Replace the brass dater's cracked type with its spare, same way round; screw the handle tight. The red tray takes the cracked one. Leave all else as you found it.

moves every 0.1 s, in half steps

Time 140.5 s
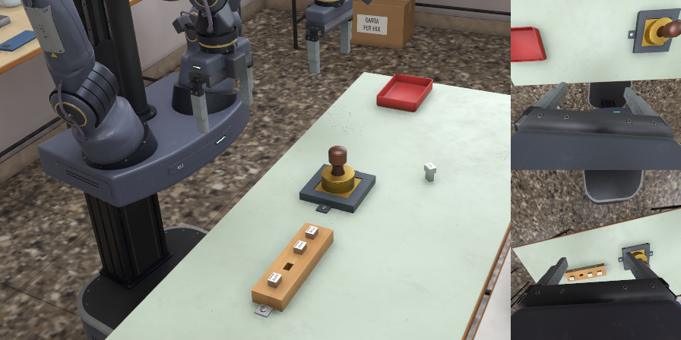C532 R471640514500600500561500579110e396567532 L524649586500600500439500421110e486567650

R498498501 L498498501
B504497500
B514488500
B526478500
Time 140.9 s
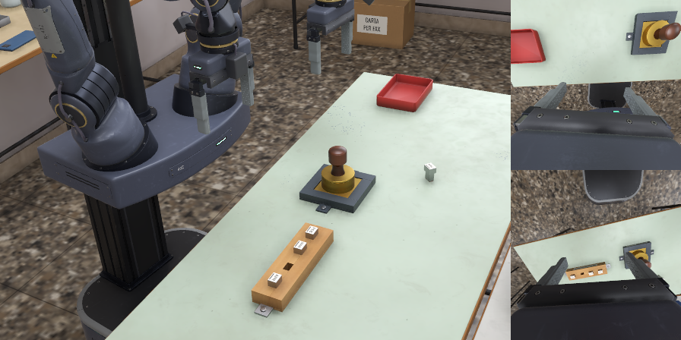C532 R472640511500600500561500579110e397567529 L525649582500600500439500421110e487567648

B535470500
B536469500
B530474500
B517486500
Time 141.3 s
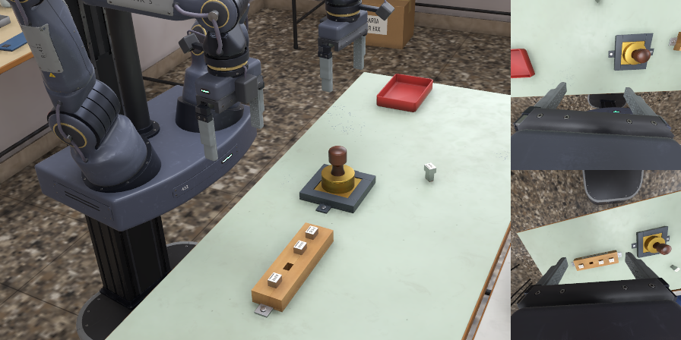C532 R476641492500600501561500579110e400567511 L528649563500600501439500421110e490567630

hold
hold
hold
hold
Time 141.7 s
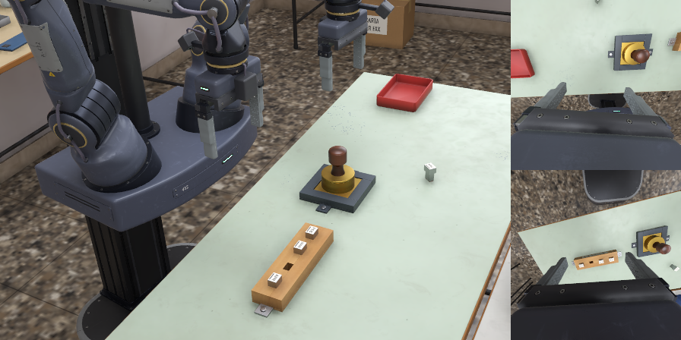C532 R476640493500600500561500579110e401567510 L528649564500600500439500421110e490567628

hold
hold
hold
R507502510500514500491 L505498511
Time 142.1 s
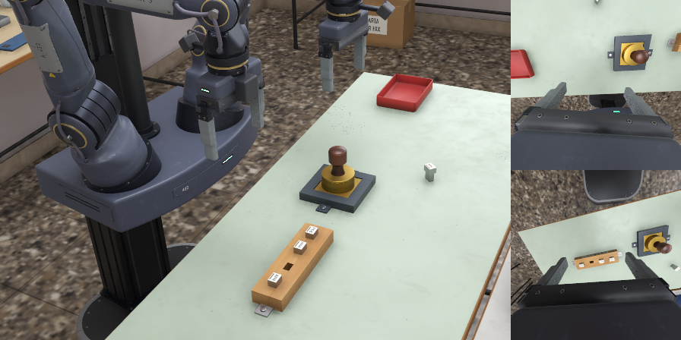C532 R476640492500600500562500579110e401567509 L528649564500600500439500421110e491567628

R519510518500532500483 L511498524
R539518534500560500500 L523500545
R554526548500582500478 L534500562
R566530559500598500500 L544498577
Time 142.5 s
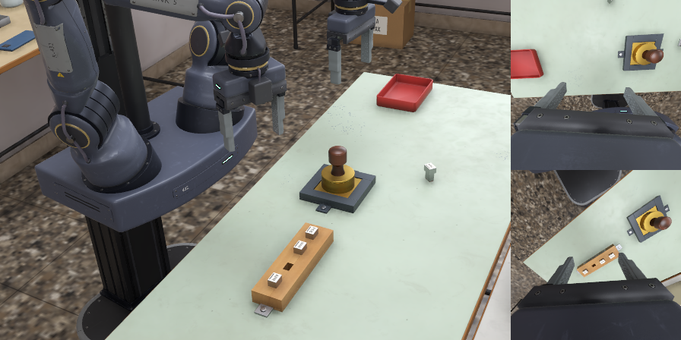C532 R485645500500600500591500542084e408568509 L534649573500600500439500421110e489567632

R570534562500608500492 L547498584
R574534564499614498500 L545498583
R570534562499612498491 L538500571
R571534563499612498500 L527498552
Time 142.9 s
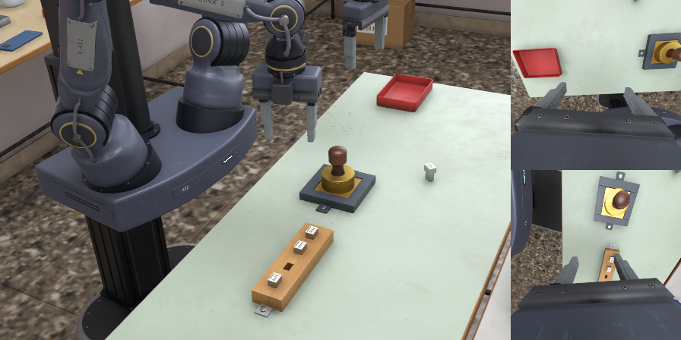C532 R500652513500600500593500463067e424569514 L543649590500600500439500421110e486567637

R570534562500612500495 L517498532
R570534562502612499500 L507498514
R569534560501608497500
R558528550499592498500
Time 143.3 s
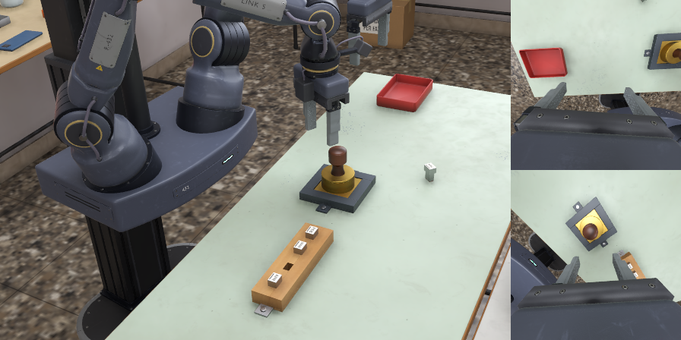C532 R515660526500600500541500409062e440573524 L545649592500600500439500421110e485567638

R543522539499570498500
R526516524500546500500e532514537
R517512515500528500500e521510532
R510510508499516498500e514506524
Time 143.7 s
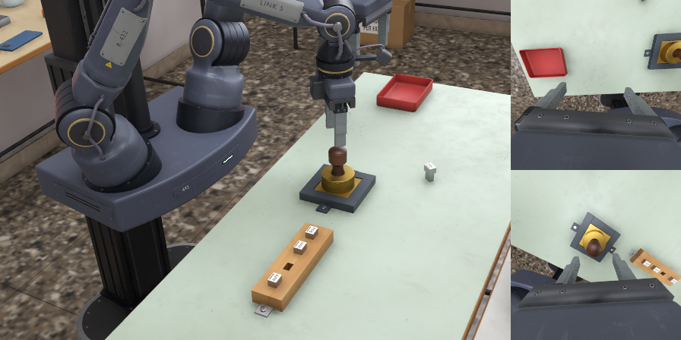C532 R521663530499600500511500401062e448576532 L545649592500600500439500421110e485567638

R505512504501510497500e508504519
R499514503502506499500e507504517
R498514501e507504514
Re504502507 L498498501
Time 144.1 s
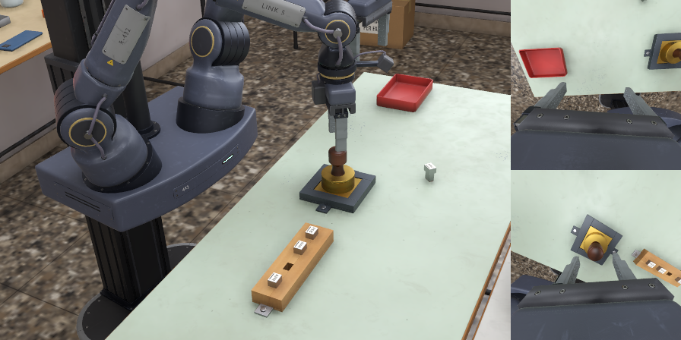C532 R522666531500600500508500400062e449577536 L545649592500600500439500421110e485567638

R497502499
hold
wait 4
R496496501 L494496499
hold
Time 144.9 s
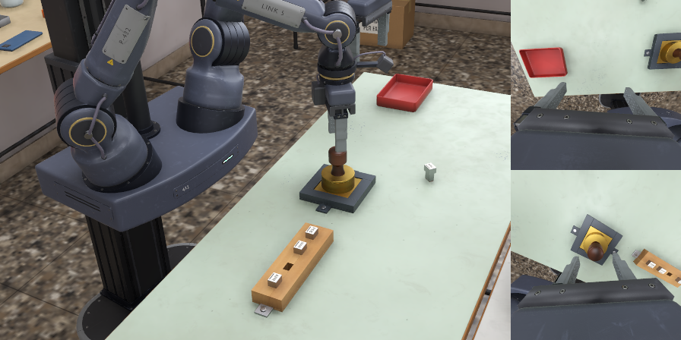C532 R522666531500600500508500400062e449577536 L545649592500600500439500421110e485567638

hold
hold
R497514499e507504510
R497530499e513510523
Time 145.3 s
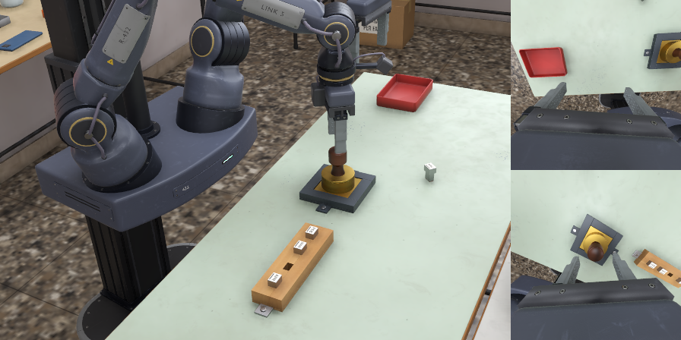C532 R521668531500600500508500400062e450577537 L545649592500600500439500421110e485567638

R497550502e522516533
R497560502500500500481e527522537
R497554499e525520534
R497540499e519518528
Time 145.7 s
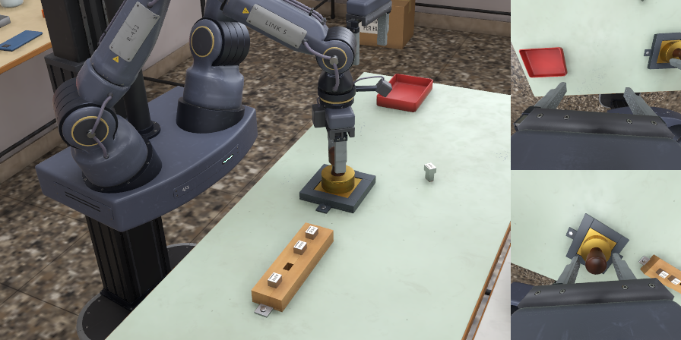C532 R521679531500600500508500400062e454581544 L545649592500600500439500421110e485567638

R497520499499500498500
hold
hold
R497498499500500500482
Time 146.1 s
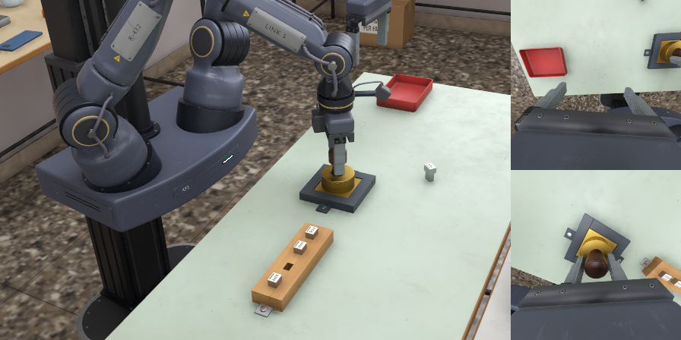C532 R521681531500600500508500400036e455582546 L545649592500600500439500421110e485567638

hold
hold
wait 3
R499498498500456500500
R499498498500412500500
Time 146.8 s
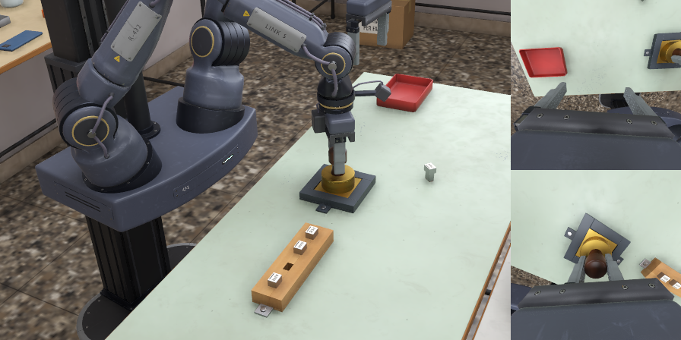C532 R521681531500600500518500402035e455582545 L545649592500600500439500421110e485567638

R499498498500390500500
R499498498500388500500
R502498499500388500500
R502498499500388500500
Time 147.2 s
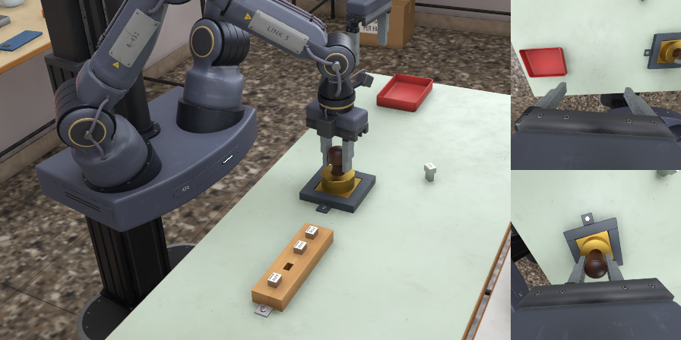C532 R521681531500600500583500444035e455581536 L545649592500600500439500421110e485567638

R502498499500388500500
R502500499500388500500
R502500499500390500500
R501500502500390500500
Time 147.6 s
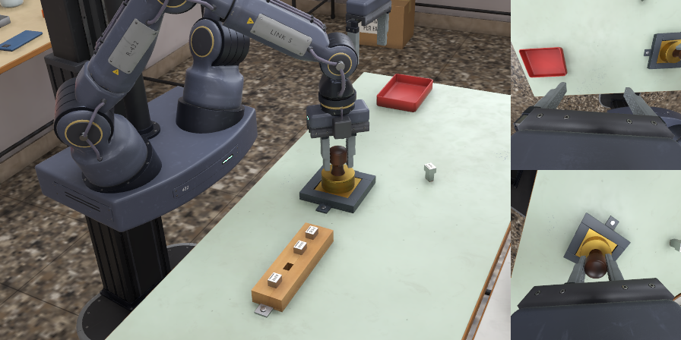C532 R522681531500600500598500522035e454582528 L545649592500600500439500421110e485567638

R501500502500392500500
R501500502500390500500
R501500502500388500500
R501500502500390500500
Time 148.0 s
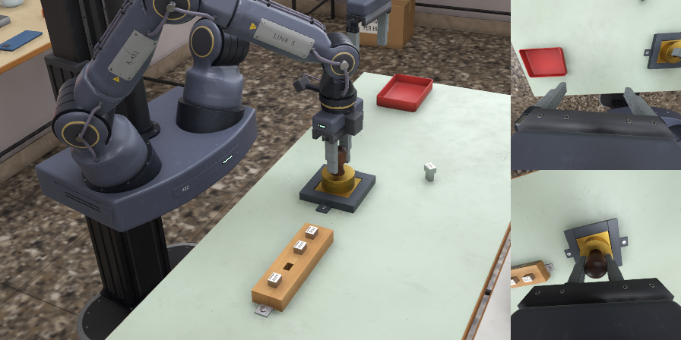C532 R522681531500600500553500585035e454584521 L545649592500600500439500421110e485567638

R501500502500390500500
R499500503500390500500
R499500503500390500500
R499500503500390500500
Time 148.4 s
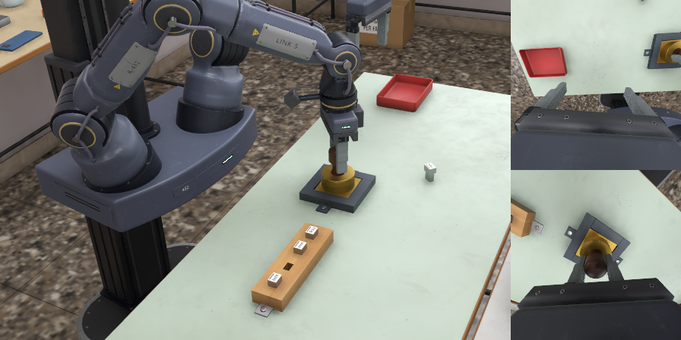C532 R522681531500600500477500597035e455586514 L545649592500600500439500421110e485567638

R499500503500388500500
R499500503500388500500
R497500502500388500500
R497500502500386500500
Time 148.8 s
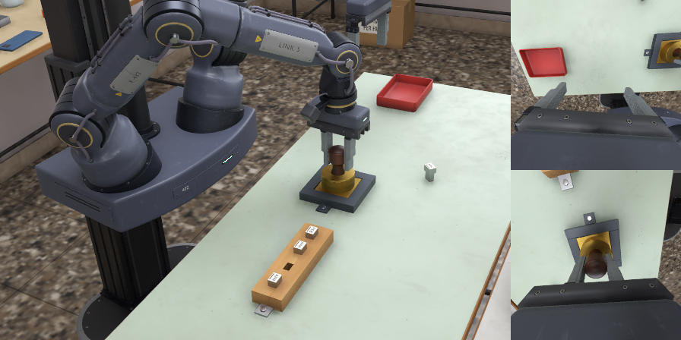C532 R522680532500600500413500550035e455589508 L545649592500600500439500421110e485567638

R497500502500390500500e504522466
R497500502500390500500
R497500499500390500500
R497500499500388500500
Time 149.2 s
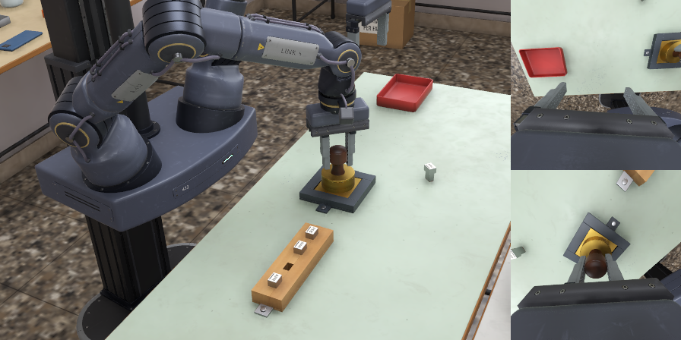C532 R522680532500600500404500473035e455593502 L545649592500600500439500421110e485567638

R497500499500388500500
R497500499500386500500
R497500499500388500500
R497500499500388500500
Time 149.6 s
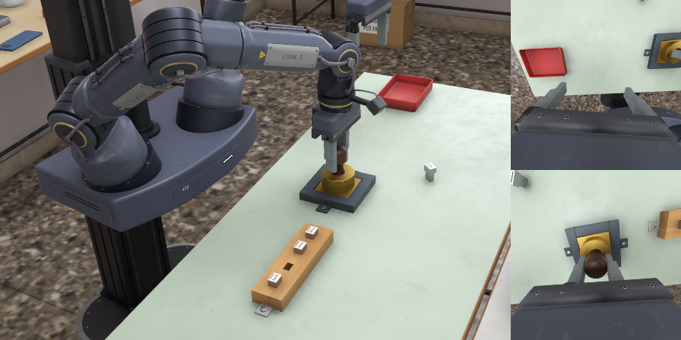C532 R521680532500600500443500418035e455598497 L545649592500600500439500421110e485567638

R499500498500388500500
R499500498500398500510
R499500498500432500508e503522483
R498500501500472500500
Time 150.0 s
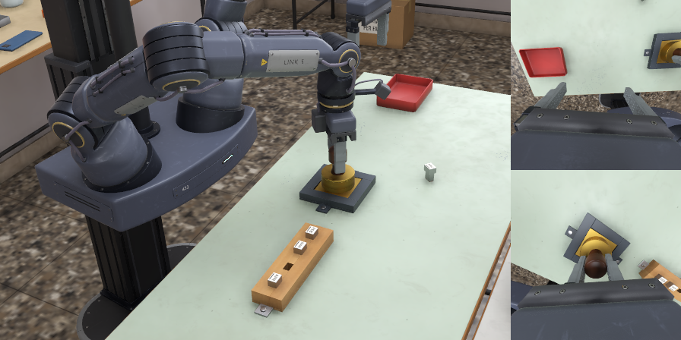C532 R521680531500600500518500402036e456602493 L545649592500600500439500421110e485567638

R498500501
hold
hold
hold
hold
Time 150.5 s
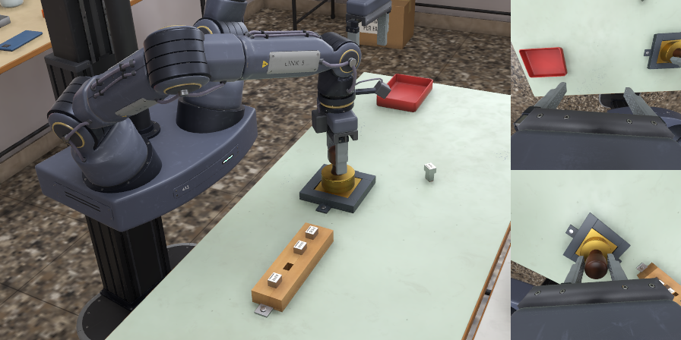C532 R521680531500600500520500402043e456602493 L545649592500600500439500421110e485567638

R497500499500544500500
R497498499500590500500
R497498499500612500500
R498498501500612500500
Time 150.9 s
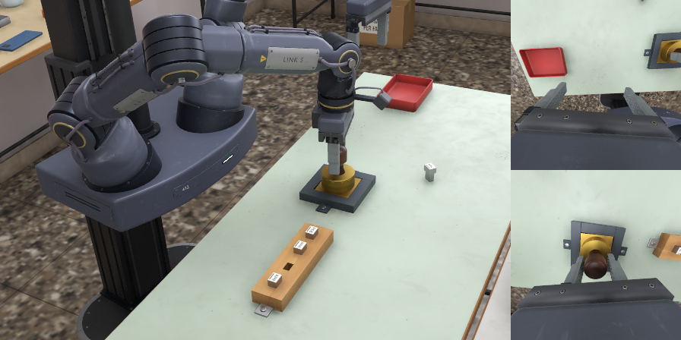C532 R521681531500600500461500408043e456599495 L545649592500600500439500421110e485567638

R500498500500610500500
R500496500499612498500
R497498499499612498500
R497500499500610500500
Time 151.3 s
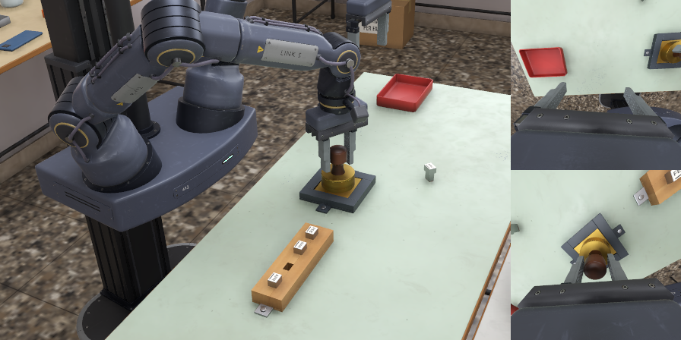C532 R521680531500600500407500464043e455594501 L545649592500600500439500421110e485567638

R497498499500612500500e500486522
R498498501500612500500
R498498501500612500500
R498498501500612500500
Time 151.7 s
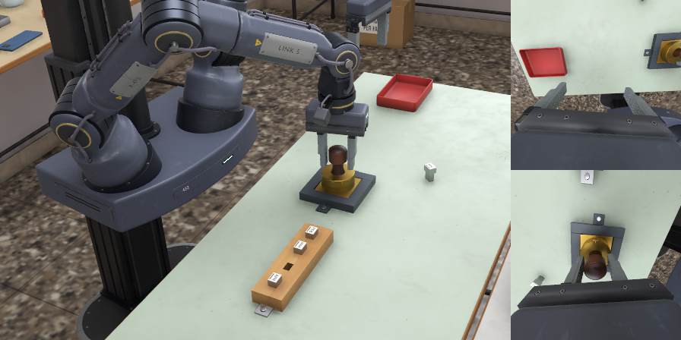C532 R522680531500600500409500541043e454590506 L545649592500600500439500421110e485567638

R497498499500612500500
R497498499500612500500
R497498499500612500500
R500498500500614500500
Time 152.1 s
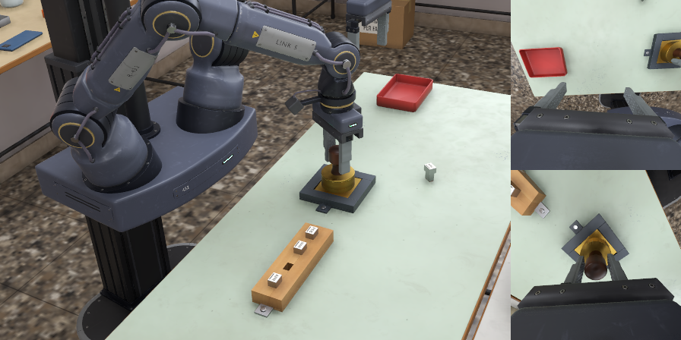C532 R522680531500600500468500595043e454587512 L545649592500600500439500421110e485567638

R500500500500610500500
R497500499500610500500
R497498499500610500500
R498498501500610500500
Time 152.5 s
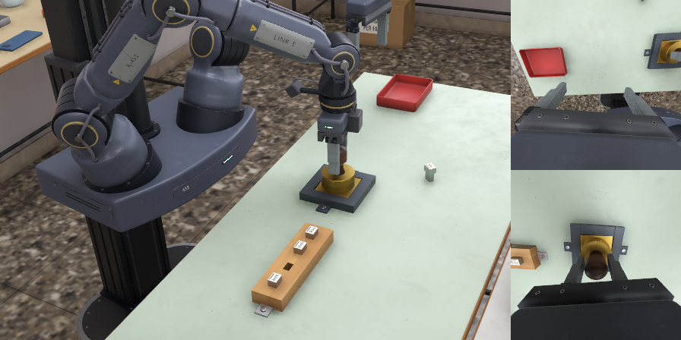C532 R522680531500600500545500589043e454584519 L545649592500600500439500421110e485567638

R498498501500610500500
R497500499500612500500
R497500499500612500500
R497498499500610500500
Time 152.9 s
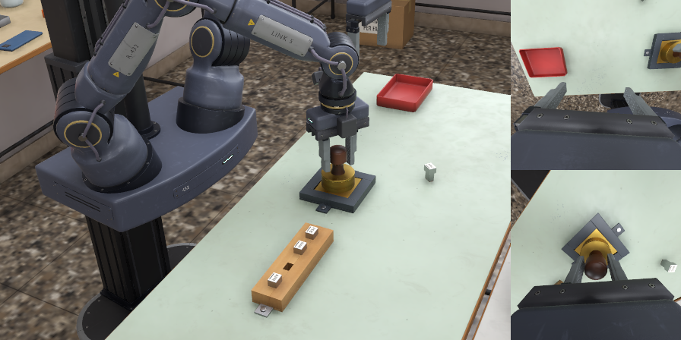C532 R522681531500600500596500529043e454582527 L545649592500600500439500421110e485567638

R497498499500612500500
R497498499500610500500e504498531
R497498499500610500500
R498498501500610500500
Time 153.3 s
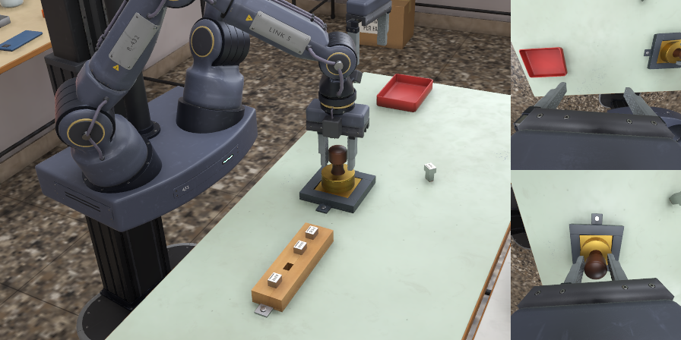C532 R522680531500600501588500452043e455581534 L545649592500600500439500421110e485567638

R498500501498610501500
R500500500498610501500
R499498498499610498500
R497498499499604498500
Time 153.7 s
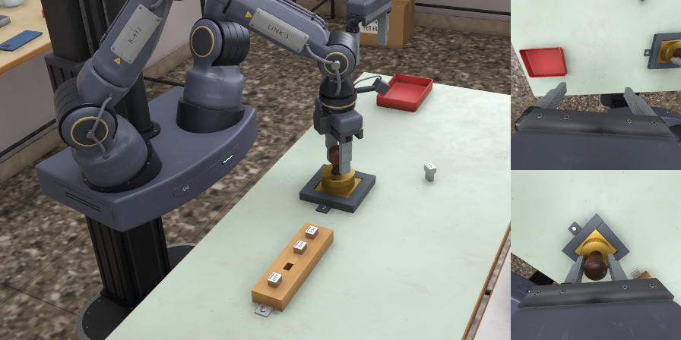C532 R522680531500600500527500404043e455582543 L545649592500600500439500421110e485567638

R497498499500564500500
R497498499500526500500
hold
R497500499500500500482
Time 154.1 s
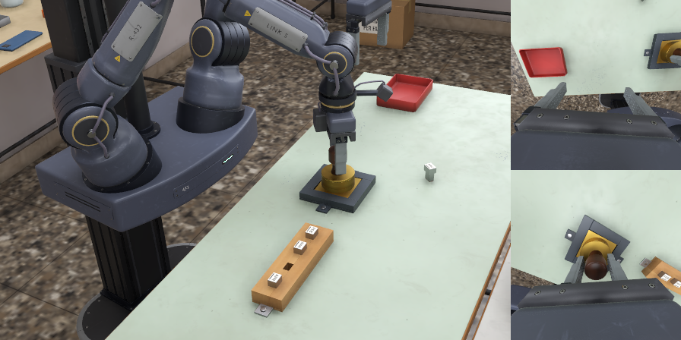C532 R522680531500600500507500400043e456582546 L545649592500600500439500421110e485567638

hold
hold
hold
hold
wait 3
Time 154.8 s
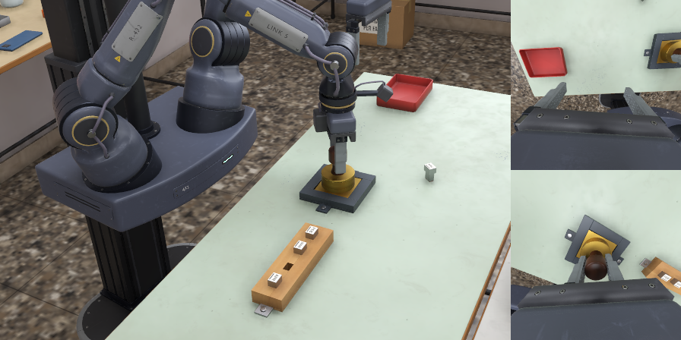C532 R522681531500600500507500400035e456582546 L545649592500600500439500421110e485567638

R497498499500456500500
R497498499500410500500
R497498499500390500500
R497498499500388500500
